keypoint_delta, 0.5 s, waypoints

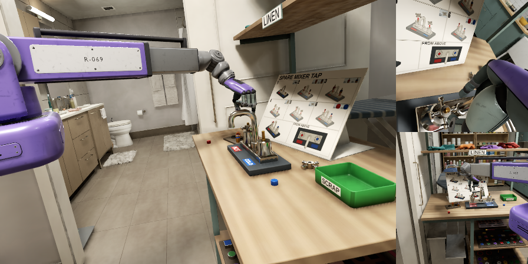R 162 150 874, 0 100 0, 80 0 -60, 16, tips 15 23 121, 15 72 123, 6 36 86, -8 31 78, -18 32 70. Base. Camera 304, -3 22 97, 99 13 0

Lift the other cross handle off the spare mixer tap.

R500527499498501504504501497t500501501i500499500m500500500r500500500l500501500 B500500500
